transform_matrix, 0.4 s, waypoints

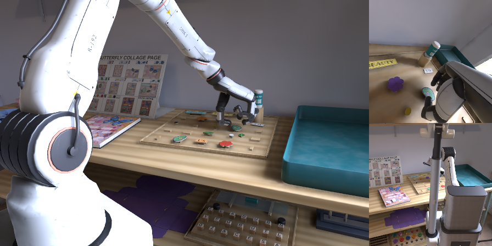R 725 54 24, 0 0 -100, 77 -64 0, 21, tips 24 37 155, 24 97 156, 9 62 105, -14 57 93, -31 56 85. Base. Camera -88 -465 353, 69 66 -31, 68 -73 -4
matrix: 0.637 0.771 0.003 0.725 0.771 -0.637 -0.003 0.054 0.000 0.004 -1.000 0.024; gripper: 0.021; thumb: 0.024 0.037 0.155; index: 0.024 0.097 0.156; middle: 0.009 0.062 0.105; ring: -0.014 0.057 0.093; little: -0.031 0.056 0.085
base: 0.000 0.000 0.000

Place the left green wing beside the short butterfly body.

matrix: 0.636 0.771 0.006 0.724 0.771 -0.636 -0.002 0.054 0.003 0.006 -1.000 0.014; thumb: 0.024 0.036 0.155; ring: -0.014 0.057 0.094; little: -0.030 0.056 0.085
